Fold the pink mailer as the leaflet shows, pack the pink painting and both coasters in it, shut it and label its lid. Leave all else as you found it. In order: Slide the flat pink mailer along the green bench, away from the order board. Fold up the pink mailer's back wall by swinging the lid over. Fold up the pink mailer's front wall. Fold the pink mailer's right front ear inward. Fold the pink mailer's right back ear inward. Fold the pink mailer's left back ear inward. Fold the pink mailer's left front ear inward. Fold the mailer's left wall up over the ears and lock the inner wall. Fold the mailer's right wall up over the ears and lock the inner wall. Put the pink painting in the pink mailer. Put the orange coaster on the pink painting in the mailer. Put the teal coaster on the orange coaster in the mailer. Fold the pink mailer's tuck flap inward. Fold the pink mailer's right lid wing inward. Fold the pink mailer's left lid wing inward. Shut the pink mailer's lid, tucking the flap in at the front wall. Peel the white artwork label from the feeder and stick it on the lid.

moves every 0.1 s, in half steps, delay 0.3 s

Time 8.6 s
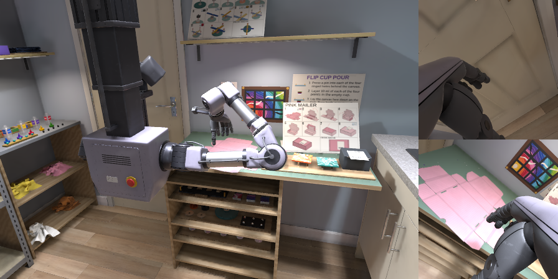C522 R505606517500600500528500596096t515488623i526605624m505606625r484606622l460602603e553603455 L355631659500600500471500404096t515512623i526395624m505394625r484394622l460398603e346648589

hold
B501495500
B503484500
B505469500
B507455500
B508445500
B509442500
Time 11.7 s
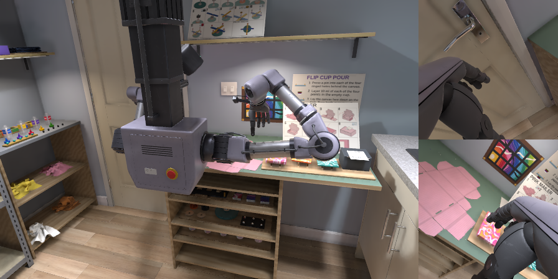C522 R545593511500600500528500596096t515488623i526605624m505606625r484606622l460602603e591590446 L395619653500600500471500404096t515512623i526395624m505394625r484394622l460398603e387637584

R500462500e502464505 L500462500e500462500
R500460500e499458497 L500462500e500460500
R500460500e500460500 L500460500e500460500
R500462500e503462504 L500462500e500460500
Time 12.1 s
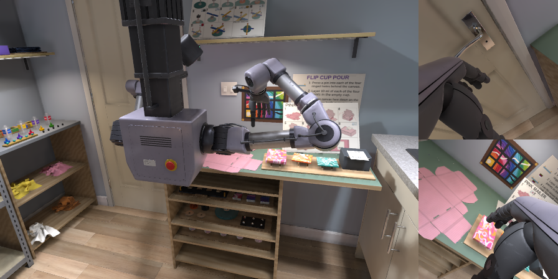C522 R545584511500600500528500596096t515488623i526605624m505606625r484606622l460602603e590579443 L395609653500600500471500404096t515512623i526395624m505394625r484394622l460398603e387627584

R499462502e502464505 L500462500e500462500
R500458500e497454494 L500458500e500458500
R500458500e498456495 L500458500e500458500
R500460500e502460501 L500460500e500460500
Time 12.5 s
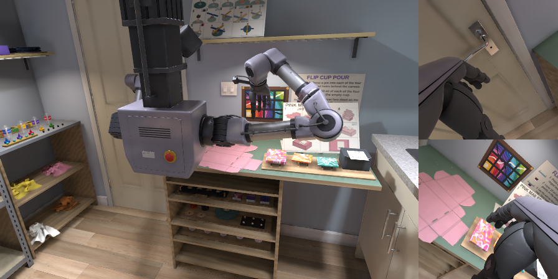C522 R545575511500600500528500596096t515488623i526605624m505606625r484606622l460602603e590571443 L395601654500600500471500404096t515512623i526395624m505394625r484394622l460398603e387619584

R500462500e503462506 L500462500e500460500
R500460500e503462504 L500460500e500460500
R500460500e503462506 L500462500e498460499
R500458500e500458500 L500458500e500458500
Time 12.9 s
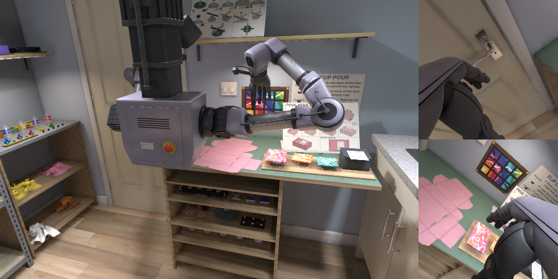C522 R545567511500600500528500596096t515488623i526605624m505606625r484606622l460602603e590562442 L395592653500600500471500404096t515512623i526395624m505394625r484394622l460398603e387610584

R500460500e500458500 L500460500e500458500
R500460500e498456495 L500460500e500460500
R500460500e501460503 L500460500e500460500
R500462500e503462504 L500460500e500460500
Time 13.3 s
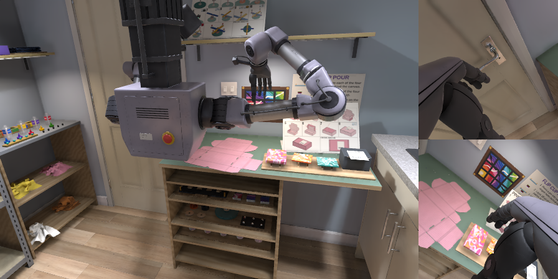C522 R545558511500600500528500596096t515488623i526605624m505606625r484606622l460602603e590553443 L395583653500600500471500404096t515512623i526395624m505394625r484394622l460398603e387601584

R500460500e500460500 L500460500e500460500
R498460499e502460501 L500460500e500460500
R500460500e503460504 L500460500e500460500
R500460500e501462503 L500462500e500460500
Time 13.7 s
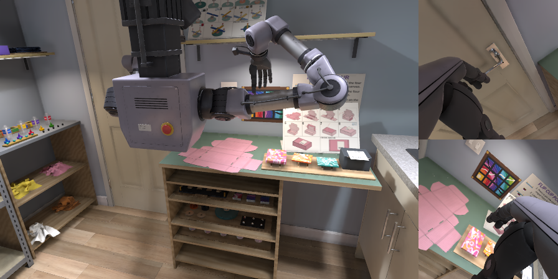C522 R545549511500600500528500596096t515488623i526605624m505606625r484606622l460602603e590545443 L395575654500600500471500404096t515512623i526395624m505394625r484394622l460398603e387593584

R500460500e500458500 L500460500e500460500
R500460500e500458500 L500460500e500460500
R500460500e502460501 L500460500e500460500
R500464500e508470515 L500464500e498462499
